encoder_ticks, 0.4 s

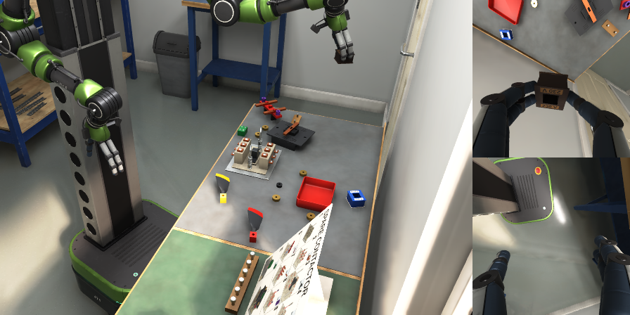R joints -7 -31 106 6 -111 11, 176 -200 889, 4 -2 -100, 100 -5 4, 126, tips 0 -75 146, 12 74 147, -12 74 147. L joints 16 32 80 -43 -109 -70, 641 467 1162, 29 19 -94, -69 72 -6, 41, tips 0 29 145, 12 -29 147, -12 -29 147. Torso joints 841. Base. Camera 1187 -873 1732, -48 66 -58, 80 60 2
1967,1690,3253,2116,780,2170,126,0,-75,146,12,74,147,-12,74,147,2225,2412,2956,1554,810,1255,41,0,29,145,12,-29,147,-12,-29,147,841,0,0,2048

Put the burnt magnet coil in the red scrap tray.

1992,1692,3249,2103,779,2142,126,0,-75,146,12,74,147,-12,74,147,2217,2412,2961,1552,800,1256,26,0,13,140,12,-17,144,-12,-15,143,841,8,-52,1973
